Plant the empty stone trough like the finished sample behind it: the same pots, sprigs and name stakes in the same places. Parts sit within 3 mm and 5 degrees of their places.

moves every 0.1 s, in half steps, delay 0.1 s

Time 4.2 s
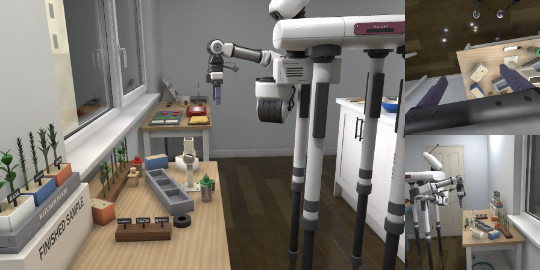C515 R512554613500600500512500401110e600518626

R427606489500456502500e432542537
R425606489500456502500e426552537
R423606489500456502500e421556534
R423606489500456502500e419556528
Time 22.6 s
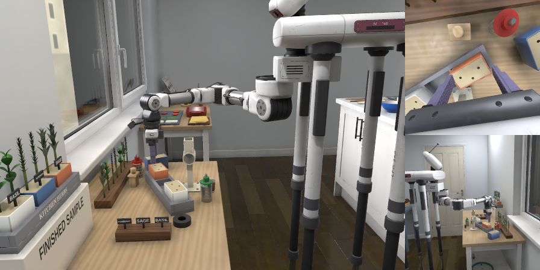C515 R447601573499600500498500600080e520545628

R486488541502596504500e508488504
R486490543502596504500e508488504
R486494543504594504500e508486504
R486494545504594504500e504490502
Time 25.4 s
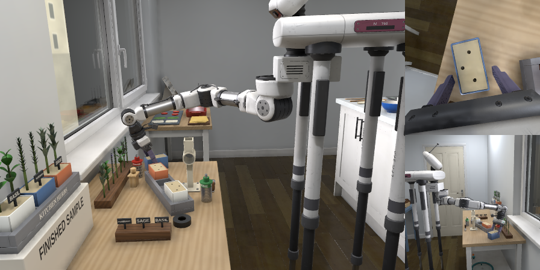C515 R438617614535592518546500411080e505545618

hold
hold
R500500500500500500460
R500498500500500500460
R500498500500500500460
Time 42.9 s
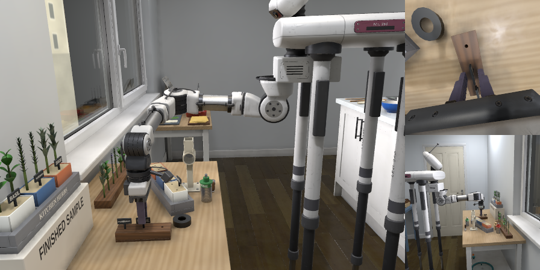C515 R453615470500600500503500400024e474541557

hold
R500500500500498500476
hold
hold
hold
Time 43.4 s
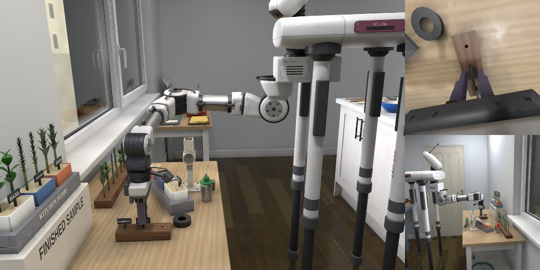C515 R454615470500600500504500400016e474541557

hold
hold
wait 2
R500490500e502486504
R500478500
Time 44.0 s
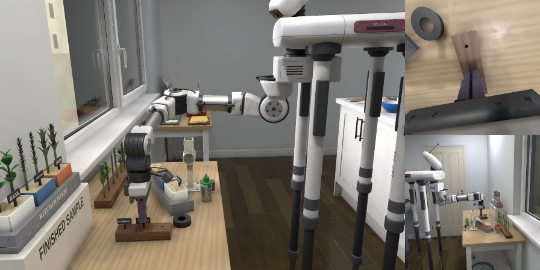C515 R454614470500600500504500400003e474540557

R500462500
R500452502500502500500
R499452516500506500500
R500458536500512500500
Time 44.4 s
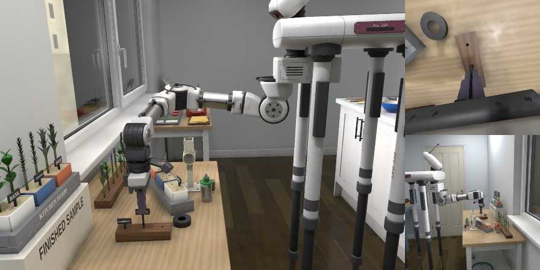C515 R454606471500600500503500400003e474537558

R499462568500522500500e515468567
R498466596500532500500e524464591
R499472614500538500500e533470605
R499478620500540498500e541478608
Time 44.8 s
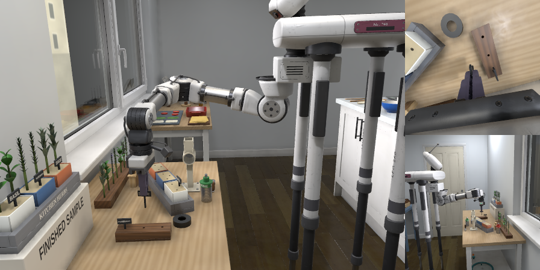C515 R453599487499600499485499401003e477530571

R500482622500544498500e547480602
R500484622502544498500e553482598
R500486622502544500500e558484593
R500488622500544500500e566482589
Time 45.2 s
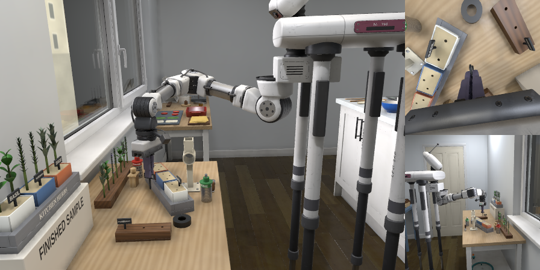C515 R453595512500600500455499411003e487526593

R500490622500546500500
R502490622500544498500
R502492622500542498500e575490571
R502494622500542500500e579488564
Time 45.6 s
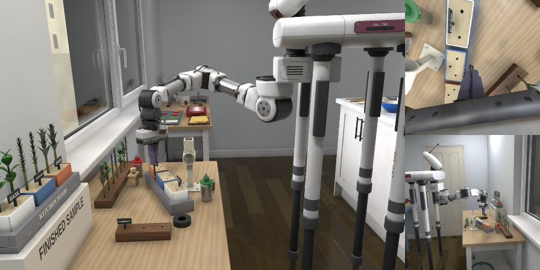C515 R453593538500600499429499430003e502524611

R504494622502540500500e577494557
R503496618502536500500e574496549
R500500598500530500500e560498535
R501504574500522500500e543500524
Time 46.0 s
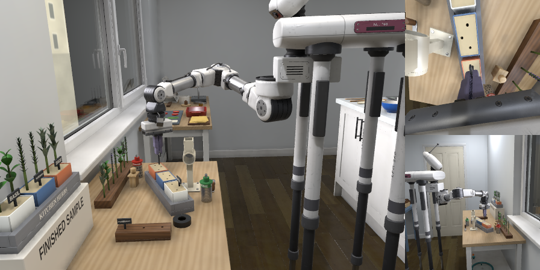C515 R454592563499600500412499452003e519522623

R500510544502512500500
R499512520
R500508504
R500502500500500500500
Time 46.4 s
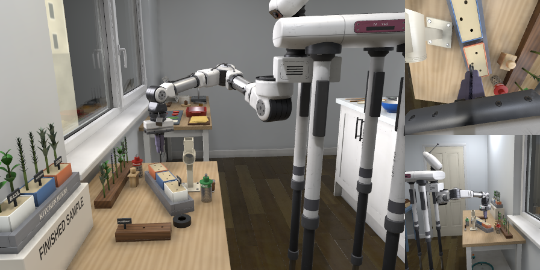C515 R454594571499600500409500459003e525523627

hold
hold
R500514500
R500526500
R500528500
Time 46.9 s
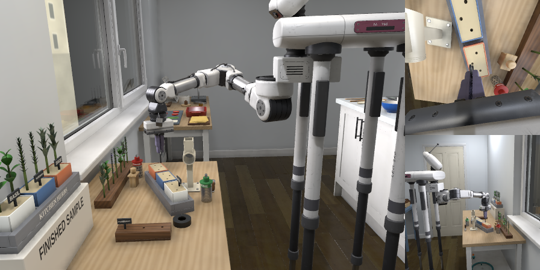C515 R454595571499600500409499459003e525523627

R500524498
R500526498
R500528500
R500524500
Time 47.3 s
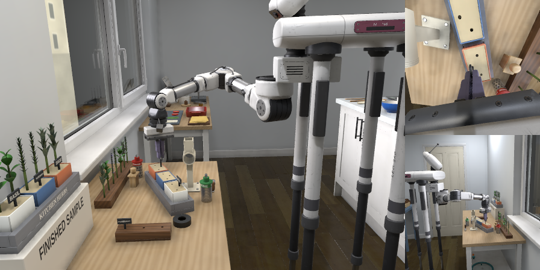C515 R454600571499600500409500459003e524527627

R500516500e498504500
R500508500e500498500
Re500498500
hold
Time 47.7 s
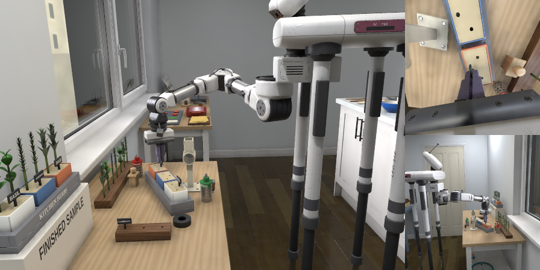C515 R454604571499600500409499459003e523528627

hold
hold
hold
hold
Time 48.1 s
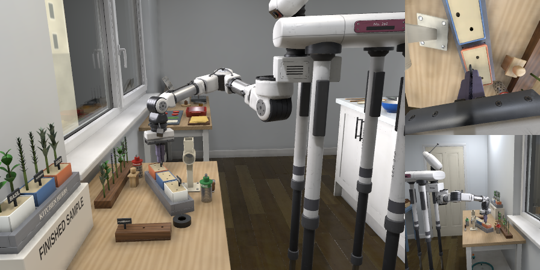C515 R454604571499600500409499459003e523528627

hold
R500502500500500500511
hold
hold
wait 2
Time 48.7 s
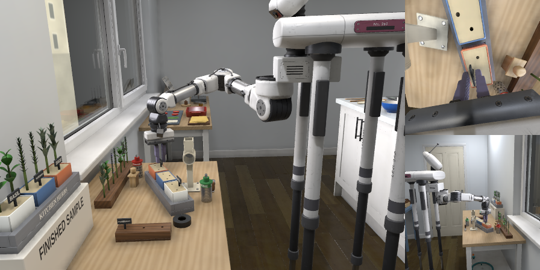C515 R454604571499600500409500459014e523528627

hold
hold
hold
hold
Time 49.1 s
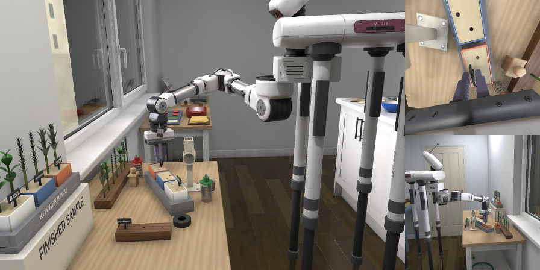C515 R454604571499600500409500459014e523528627

R500478500
R500458498500498500538
R499456488500490500500
R497470472498476500500e487486489
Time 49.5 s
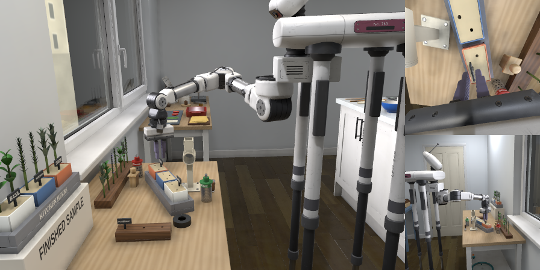C515 R454599571499600500409499458014e524526627

R492482448498456498500e467494479
R489488426500438498500e449504470
R488494412500426498500e438512465
R486500405498422498500e434516459
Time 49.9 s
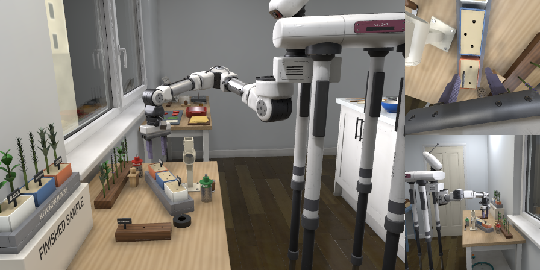C515 R452595559500600500430500429052e517525623

R486502403498422498500e430516449
R487506400500424498500e429516443
R485506399500424500500e431516437
R485508399500424498500e433516431
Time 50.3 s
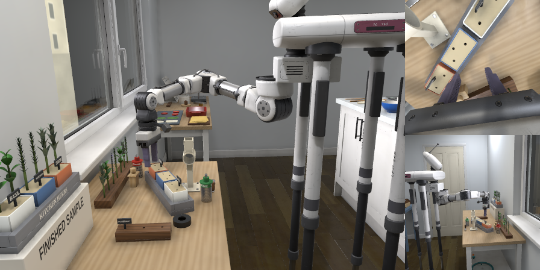C515 R449596535502600500485500401052e499529610

R487508400500424498500e437518427
R487510400500424498500e440518423
R485510399500424498500e444516416
R485510399500426498500e448516410
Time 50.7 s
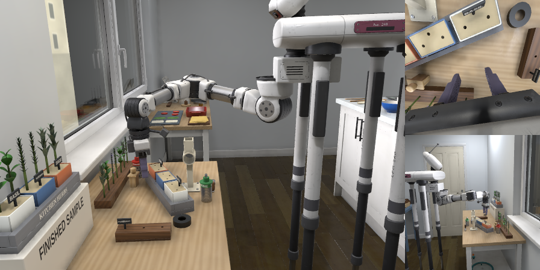C515 R447597517504600501533500406052e489532598

R485512401500426498500e454516408
R486514403502424498500e460518406
R486514403502424500500e466516403
R485516401502424500500e471516399
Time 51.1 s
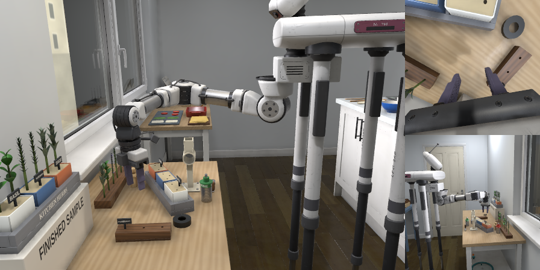C515 R444600496504600504578500437052e479535578

R486516405502426500500e480514405
R488516408502428500500e486512407
R489516424500438500500
R491518442500452502500
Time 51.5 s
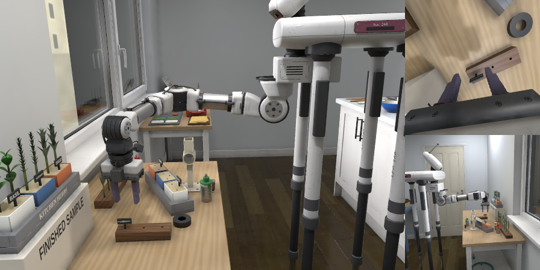C515 R441603476501600508599500485052e474538558

R495518468500470502500
R497514486500486502500
R498508496
R498504500500500500500
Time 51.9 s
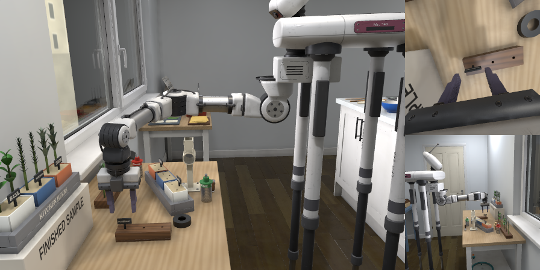C515 R440607470499600508600501504052e474541549

R500500500
hold
hold
hold
R500516502
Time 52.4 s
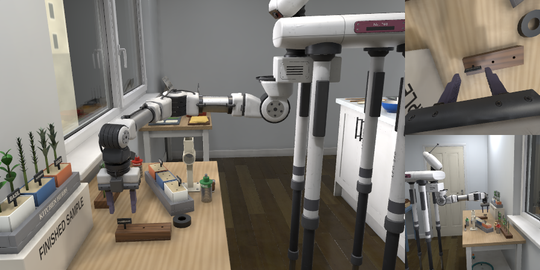C515 R440607470499600508600500504052e473541549

R502530502
R502532500
R500524498e500504496
R500520500e500502498
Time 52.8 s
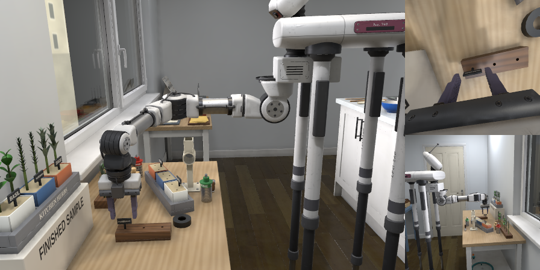C515 R440612470499600508600500503052e473544549

R500516502
R500510500
hold
hold
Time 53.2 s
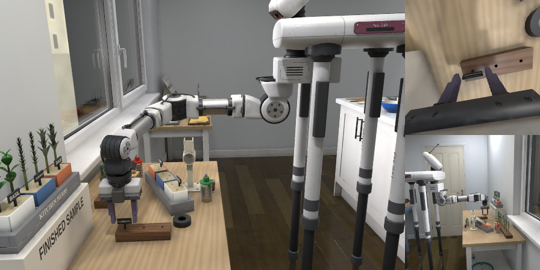C515 R440615470499600508600500503052e473545549

R500500500
R500500500500500500486
hold
hold
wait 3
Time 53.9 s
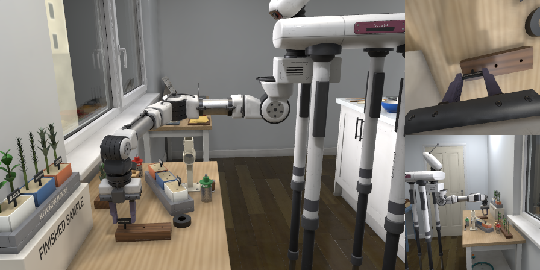C515 R440615470499600508600500503041e473545549

hold
R500500500500500500495
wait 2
R500490500
R500478500
R500462500
R500452504500502500500
R505450518500508500500
